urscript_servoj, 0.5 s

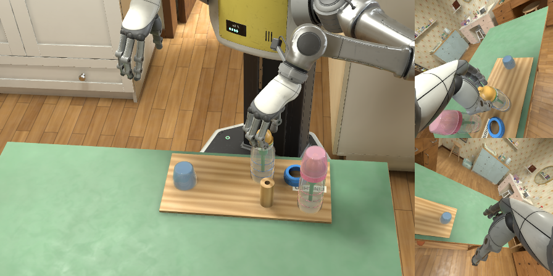R joints 103 52 -55 100 -100 101 -112, 559 -62 277, 0 0 -100, 100 0 0, 104, tips 9 -10 133, 25 112 135, 7 113 135, -11 113 131. L joints 66 79 -42 137 76 -78 56, 552 232 154, 1 0 -100, -94 33 -1, 41, tips 14 -23 134, 24 -81 135, 6 -80 135, -11 -76 131. Torso joints 573. Camera 1473 617 1106, -62 -36 -70, -47 88 -4
servoj([1.7969, 0.9084, -0.9531, 1.7449, -1.7530, 1.7626, -1.9588]) # right
rq_move(0) # right
set_thumb([0.009, -0.010, 0.133]) # right
set_index([0.025, 0.112, 0.135]) # right
set_middle([0.007, 0.113, 0.135]) # right
set_ring([-0.011, 0.113, 0.131]) # right
servoj([1.1460, 1.3805, -0.7320, 2.3866, 1.3283, -1.3529, 0.9707]) # left
rq_move(153) # left
set_thumb([0.014, -0.023, 0.134]) # left
set_index([0.024, -0.081, 0.135]) # left
set_middle([0.006, -0.080, 0.135]) # left
set_ring([-0.011, -0.076, 0.131]) # left
set_torso([0.573])

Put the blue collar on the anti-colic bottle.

servoj([1.7042, 0.8924, -0.9133, 1.8102, -1.7775, 1.6376, -1.8147]) # right
rq_move(48) # right
set_thumb([0.011, 0.003, 0.134]) # right
set_index([0.025, 0.101, 0.135]) # right
set_middle([0.007, 0.100, 0.135]) # right
set_ring([-0.011, 0.100, 0.131]) # right
servoj([1.1975, 1.4378, -0.6734, 2.3576, 1.4551, -1.3741, 0.9164]) # left
rq_move(101) # left
set_thumb([0.012, -0.010, 0.134]) # left
set_index([0.024, -0.092, 0.135]) # left
set_middle([0.006, -0.091, 0.136]) # left
set_ring([-0.011, -0.092, 0.131]) # left
